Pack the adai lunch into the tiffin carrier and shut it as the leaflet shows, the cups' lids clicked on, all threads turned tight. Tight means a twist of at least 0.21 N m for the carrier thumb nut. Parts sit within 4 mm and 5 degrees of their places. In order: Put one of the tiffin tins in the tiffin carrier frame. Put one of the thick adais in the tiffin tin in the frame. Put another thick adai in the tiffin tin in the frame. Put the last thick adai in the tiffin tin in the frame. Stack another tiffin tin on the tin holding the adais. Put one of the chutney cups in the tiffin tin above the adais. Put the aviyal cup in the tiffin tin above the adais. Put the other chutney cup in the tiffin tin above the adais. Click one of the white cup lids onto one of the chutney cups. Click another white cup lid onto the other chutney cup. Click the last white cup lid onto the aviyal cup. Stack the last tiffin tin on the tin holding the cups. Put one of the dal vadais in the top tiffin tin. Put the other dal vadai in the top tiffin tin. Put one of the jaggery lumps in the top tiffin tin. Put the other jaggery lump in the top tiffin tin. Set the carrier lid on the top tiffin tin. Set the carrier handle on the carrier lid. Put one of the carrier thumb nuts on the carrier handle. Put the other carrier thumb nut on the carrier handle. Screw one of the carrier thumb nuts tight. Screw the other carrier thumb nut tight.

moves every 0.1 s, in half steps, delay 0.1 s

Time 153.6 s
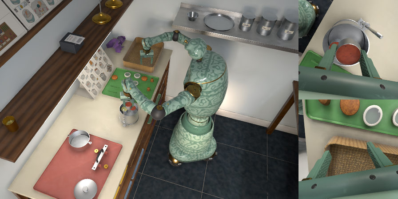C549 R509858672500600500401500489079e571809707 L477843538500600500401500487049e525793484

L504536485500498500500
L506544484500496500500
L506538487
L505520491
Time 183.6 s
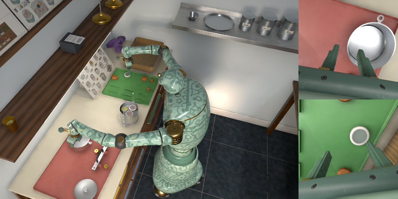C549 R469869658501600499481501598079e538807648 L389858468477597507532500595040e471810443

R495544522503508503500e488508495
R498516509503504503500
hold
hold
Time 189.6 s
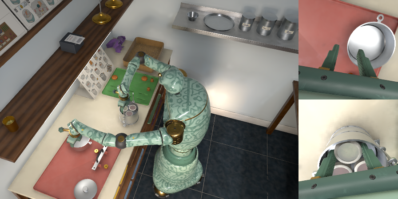C549 R467865547499600500537500593056e496793611 L390857468477597508532500595040e471810444

R503522500
R503510500
R502494501
R503476500
R503460500
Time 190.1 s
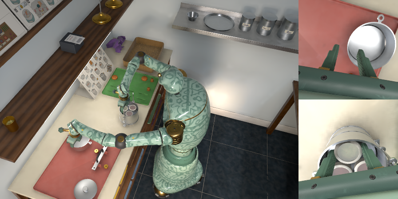C549 R467865547500600500537500593056e496792611 L389858468477597508532500595040e471810444

R503468500
hold
hold
hold
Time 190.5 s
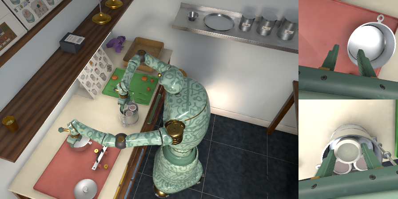C549 R467859547500600500537500593056e497789611 L390857468477597508532500595040e471810443

hold
R501518498
R501536498
R503530500
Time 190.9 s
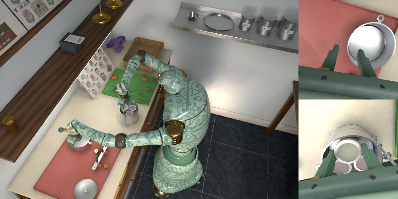C549 R467862547500600500537500593056e497791611 L390857468477597508532500595040e471810443

R503514500500500500510
R503502500500500500509
R500494500
R499462502
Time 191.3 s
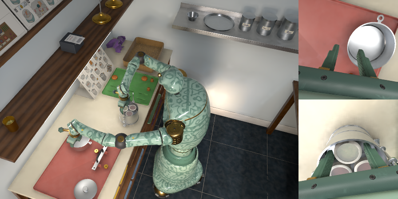C549 R467865547501600500537500593065e496792611 L389858468477597508532500595040e471810444

R499430507502500501512
R495422532500496500500
R487434559500494500500
R479466586500492500500
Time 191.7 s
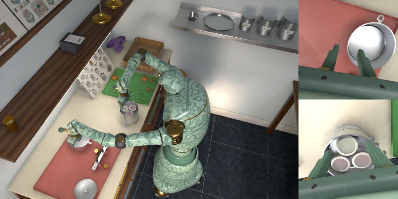C549 R466852552500600500535500594077e501784615 L390857468477597508532500595040e471810443

R474494598500492500500
R473512602500492500500
R473516602500492500500
R476518602502490501500
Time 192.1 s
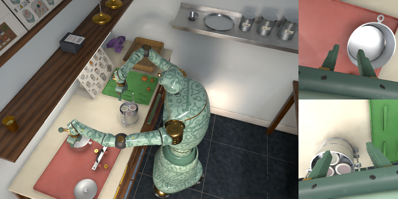C549 R461850569500600499530501595077e507787625 L389858468477597508532500595040e471810444

R476518602502492501500
R473518605502492501500
R473518602500492500500
R473518602502492501500
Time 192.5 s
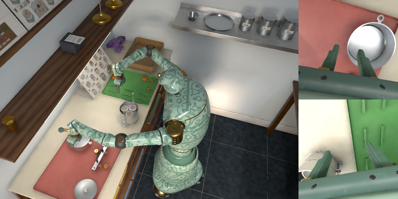C549 R456854591500600499524501597077e514794633 L389858468477597508532500595040e471810443

R475518603502492501500
R475518603502492501500
R473518602502492501500
R473518602502492501500
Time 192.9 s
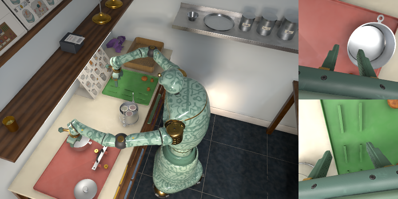C549 R450858613500600499518501598077e518799637 L389858468477597508532500595040e471810443

R473518602502492501500 L502502501
R472516601502492501500 L500514503
R473516599502492501500 L499530507
R475516591502492501500 L498536509500502500500
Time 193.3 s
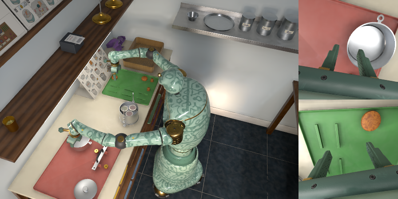C549 R445862635501600499512501599077e517803636 L389859469477597508532500595040e471811444

R478514577502494501500 L498532509
R486508545 L502518504
L502504501
R498496499503500503500
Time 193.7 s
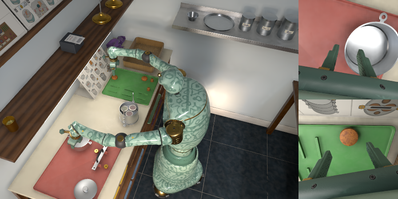C549 R441866651501600499507501600077e510807630 L389865470478597508533500595040e471814446

hold
hold
hold
hold
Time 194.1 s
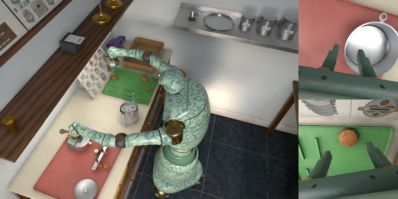C549 R441865651500600500507500600077e510807631 L389865470477597508533500595040e471813446

hold
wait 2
R507498485500486500500
R514498473500470500500
R520498470500464500500
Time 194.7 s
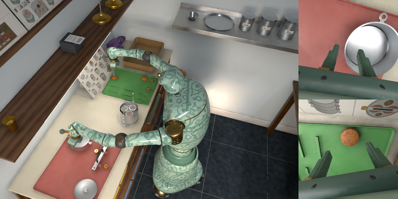C549 R441865649500600500500500600077e511807631 L389865470477597508533500595040e471813446

R518498471500464500500
R517498470500462500500
R518498468498462499500e520494514
R520500470498464499500
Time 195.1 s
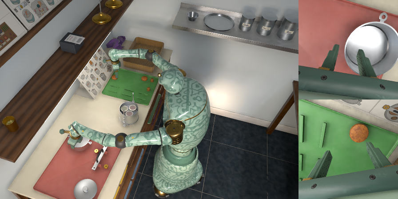C549 R445865642500600501470499595077e517806637 L389865470477597508533500595040e471813446

R518498468500464500500
R518500468500464500500
R517498470498464499500
R518498471498464499500
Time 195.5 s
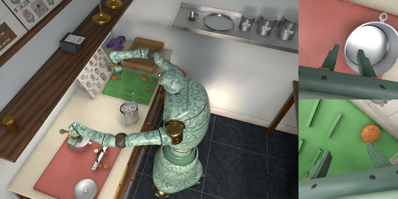C549 R448865636500600501448499586077e520806639 L389865470477597508533500595040e471813446

R517498470500464500500
R520500470500464500500
R520500470500464500500 L504498493
R517498470498464499500 L514494465500494500500
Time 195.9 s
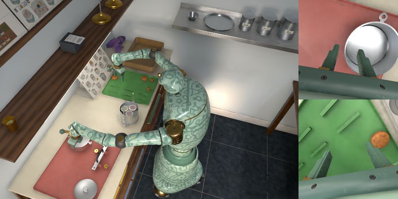C549 R453865629500600501425499566077e524807641 L389865470477597508533500595040e471813446

R517498470498464499500 L527490432500490500500
R518498468500464500500 L536486408502486501500
R520498470500464500500 L540484398502486501500
R518498468499464502500 L541482397501486498500
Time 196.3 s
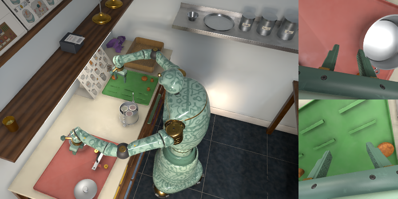C549 R455865624500600501412500547077e525808642 L395863455476597506525500597040e475815430

R518500468499464502500 L541484397500484497500e541490415
R518500471500464500500e505496504 L541484397501484498500e545488420
R518498471500464497500 L541484397501484498500e546490429
R518498468498464499500 L537484404500486500500
